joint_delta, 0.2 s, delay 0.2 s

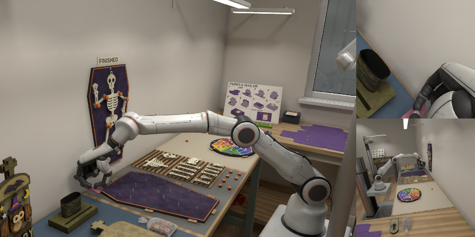R joints -35 47 48 -22 56 -3, 743 487 48, 0 1 -100, 90 44 1, 0, tips 24 52 154, 26 80 156, 9 64 89, -14 61 80, -31 59 72. Torso joints 306. Base. Camera -73 1176 641, 52 -81 -28, -83 -56 5

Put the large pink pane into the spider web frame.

R511358688397482691500t501504499i501496498m500500500r500500500l501500501 B500500500
